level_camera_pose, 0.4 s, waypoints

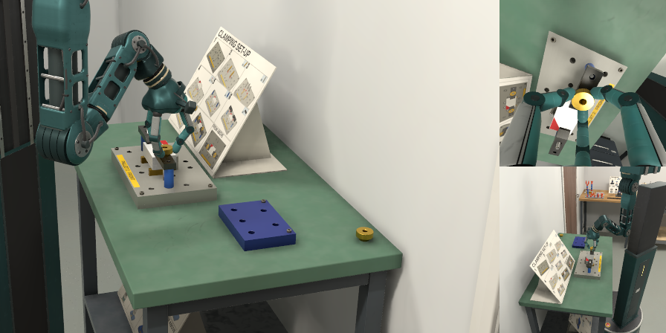R -166 678 1734, 0 100 0, -98 0 -22, 28, tips 0 -22 151, 20 11 151, -19 11 151. Base. Camera 787, 1 38 92, 100 -3 0
R458670684500600500402500478028t500500500i500500500m500500500 B500500500

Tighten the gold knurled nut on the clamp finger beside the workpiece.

R458669684500600500400500499014t500521489i472484482m527484482
